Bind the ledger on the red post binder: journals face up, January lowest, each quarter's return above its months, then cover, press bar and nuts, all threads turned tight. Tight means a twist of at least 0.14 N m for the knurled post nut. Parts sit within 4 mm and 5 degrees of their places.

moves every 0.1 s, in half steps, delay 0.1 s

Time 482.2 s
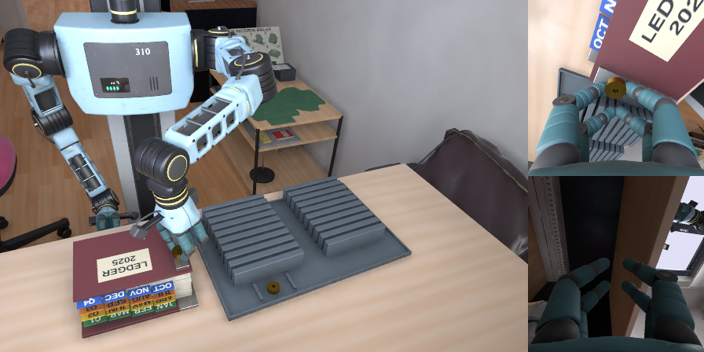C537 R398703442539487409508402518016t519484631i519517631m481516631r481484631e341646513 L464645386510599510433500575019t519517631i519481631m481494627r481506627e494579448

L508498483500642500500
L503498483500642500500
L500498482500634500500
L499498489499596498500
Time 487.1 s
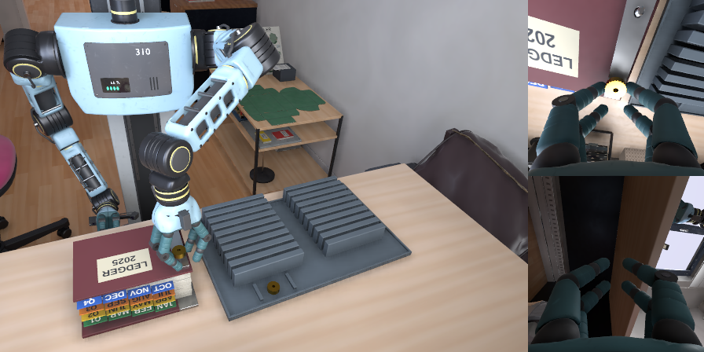C537 R398703442539487409508402518016t519484631i519517631m481516631r481484631e341646513 L464645379508599489582500558022t519519632i519480632m481481632r481519631e492566450

L490500498500574500500t500496498i500506498m500504498r500496498
L486500498498604501500t500491497i500513495m500510496r500490496
L482500500498626501500t500486496i500521492m500516493r500484493e522514505
L481498502498636501500t500485495i500522491m500516493r500484493
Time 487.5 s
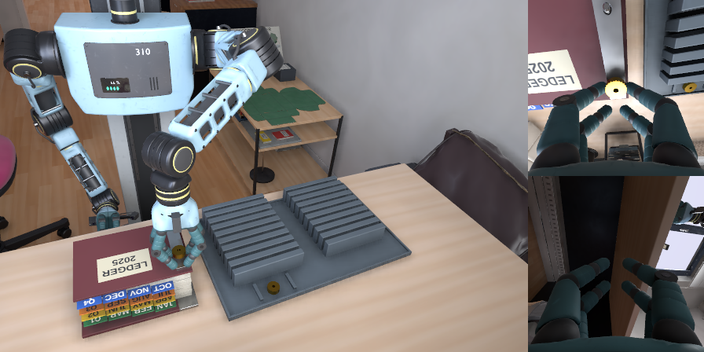C537 R398703442539487409508402518016t519484631i519517631m481516631r481484631e341646513 L462645378502599486598500518020t519518631i519481631m481489629r481511629e495568451

L480498505500638500500m500511495r500489495
L480498509500640500500m500508496r500492496
L483498515500640500500
L486498518498642501500
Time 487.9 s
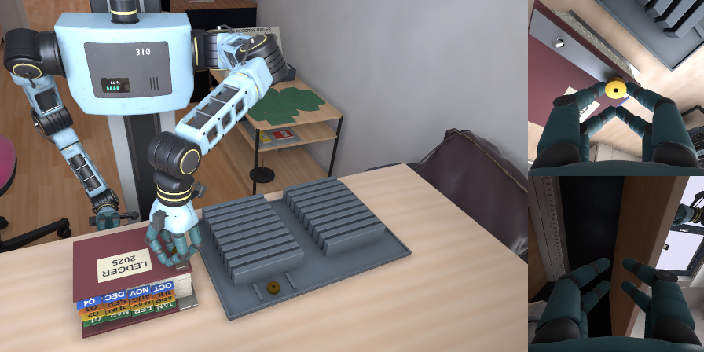C537 R398703442539487409508402518016t519484631i519517631m481516631r481484631e341646513 L459645379492599489582500443019t519517631i519482631m481494627r481506627e498571451

L489498519498640501500
L492498521500640500500
L495498522500640500500
L500500522500642500500
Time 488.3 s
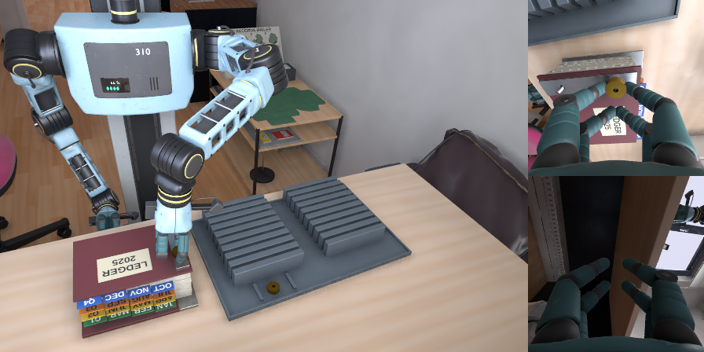C537 R398703442539487409508402518016t519484631i519517631m481516631r481484631e341646513 L457645382486599498517500402019t519517631i519482631m481494627r481506627e499576451

L504498522500642500500
L508498523500642500500
L511498519500640500500
L515498517500640500500
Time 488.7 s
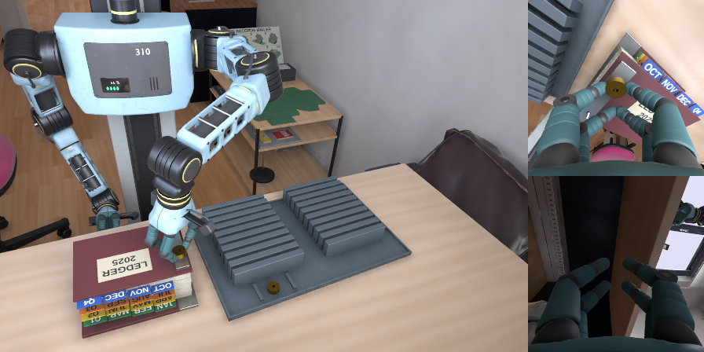C537 R398703442539487409508402518016t519484631i519517631m481516631r481484631e341646513 L458645385489599508441500419019t519517631i519482631m481494627r481506627e497579449

L518498514500640500500e480498492
L519498511500640500500e483496492
L520498506500640500500
L521498501500640500500
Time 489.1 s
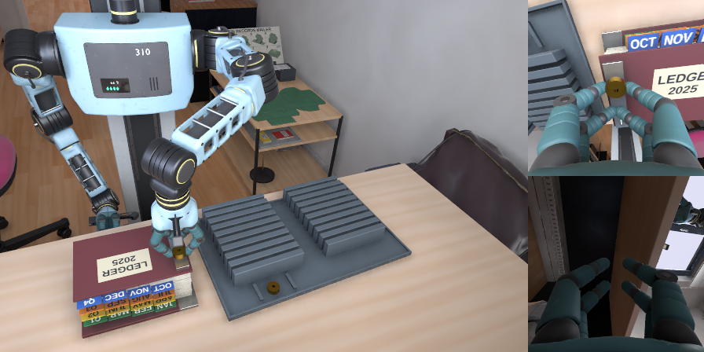C537 R398703442539487409508402518016t519484631i519517631m481516631r481484631e341646513 L460645387498599514401500485019t519517631i519482631m481494627r481506627e495580448

L519498498500640500500
L519498493500642500500
L517498490500642500500
L514498487500642500500
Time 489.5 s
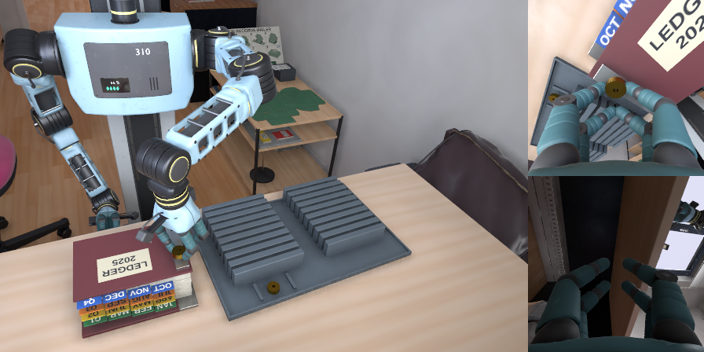C537 R398703442539487409508402518016t519484631i519517631m481516631r481484631e341646513 L464645386508599511420500560019t519517631i519482631m481494627r481506627e494580448

L511498486499640498500
L508498483499640498500
L503498483500640500500
L499498483500634500500
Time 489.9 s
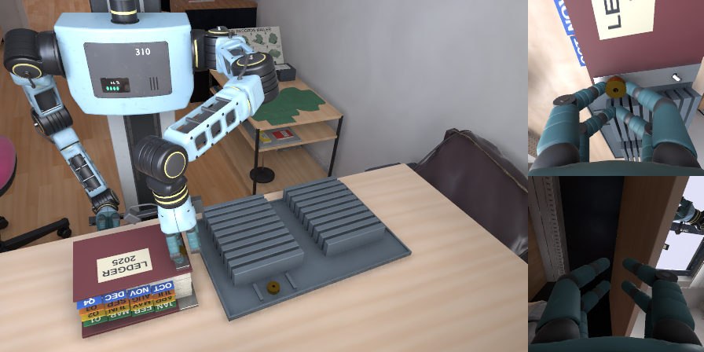C537 R398703442539487409508402518016t519484631i519517631m481516631r481484631e341646513 L466645383514599502487500599019t519517631i519482631m481494627r481506627e495580448

L498498487500596500500
L497498495500554500500
hold
hold
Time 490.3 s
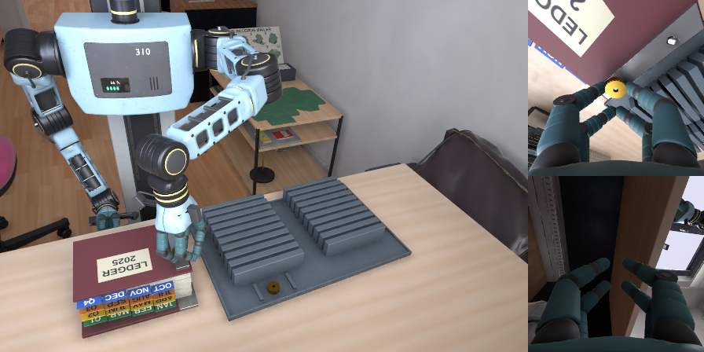C537 R398703442539487409508402518016t519484631i519517631m481516631r481484631e341646513 L465645381513599495538500593019t519517631i519482631m481494627r481506627e497580449

hold
hold
L501498502500492500500t500493498i500511496m500504498r500496498
L502498504500478500500t501500500i500501500m500499500r500499500
L502498510500444500500t500502500i500498500m500498500r500502500e493494499
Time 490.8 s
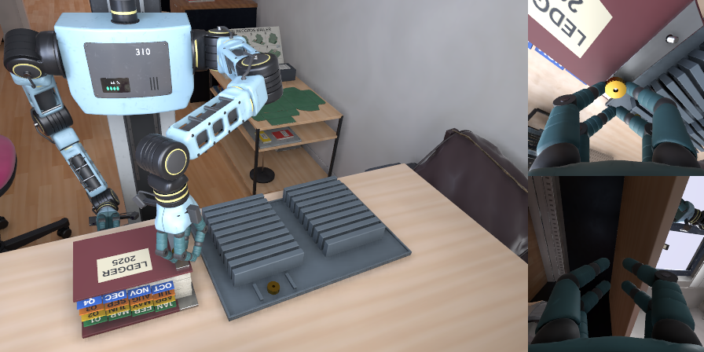C537 R398703442539487409508402518016t519484631i519517631m481516631r481484631e341646513 L465645381513599495538500592019t519517631i519482631m481494627r481506627e497580449

L502498514500408500500t500504500i500496500m500496500r500504500e487496495
L500500520500380500500t500504500i500496500m500496500r500505500e484496494
L497500521500368500500
L492498521499364498500t500501500i500499500m500493502r500507502
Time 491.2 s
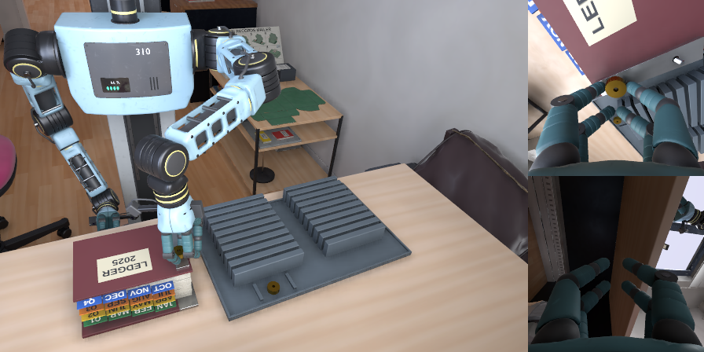C537 R398703442539487409508402518016t519484631i519517631m481516631r481484631e341646513 L466645383514599501496500600027t519521631i519478632m481491628r481509627e495579449

L489498519499364498500m500492502r500508502
L488500517500364500500m500491503r500509503
L486500513500362500500i500501499
L483500510500362500500m500495501r500505501
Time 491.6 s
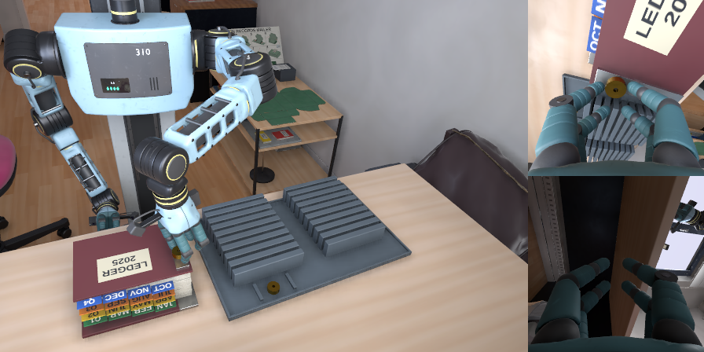C537 R398703442539487409508402518016t519484631i519517631m481516631r481484631e341646513 L464645386510599510428500569029t519523631i519477632m481483629r481517629e494580448

L481498507500362500500m500497501r500503501
L480498505500364500500
L482498500500364500500
L483498497500364500500e512492506
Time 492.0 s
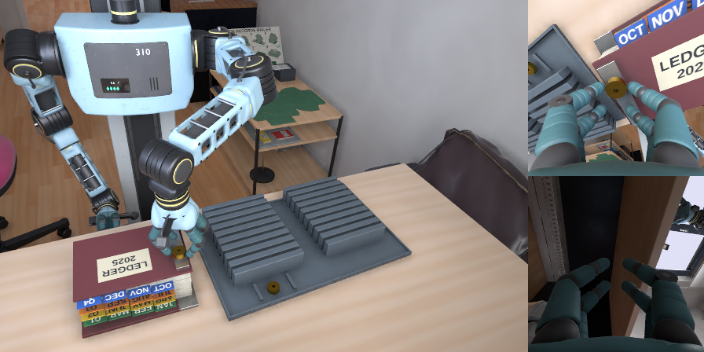C537 R398703442539487409508402518016t519484631i519517631m481516631r481484631e341646513 L461645387500599514400500499028t519523631i519478631m481478631r481522631e494581448

L483498492500362500500
L484498490500362500500
L488498488500362500500
L491500486500362500500
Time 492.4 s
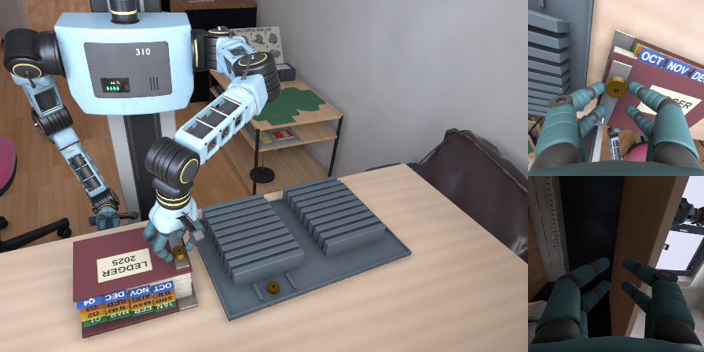C537 R398703442539487409508402518016t519484631i519517631m481516631r481484631e341646513 L458645386490599510430500429028t519523631i519478631m481478631r481522631e496579449

L494498483500362500500
L497498484501364502500
L501498484499364503500
L506498484498364501500e505474506
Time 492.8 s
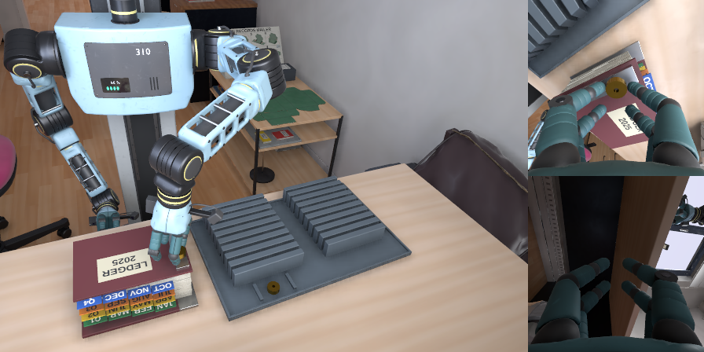C537 R398703442539487409508402518016t519484631i519517631m481516631r481484631e341646513 L457645383486599500500500400028t519523631i519478631m481478631r481522631e498578450

L508498485500362500500e497472504
L511498486500362500500e492472502
L513498490500362500500e487470502
L516498492500362500500
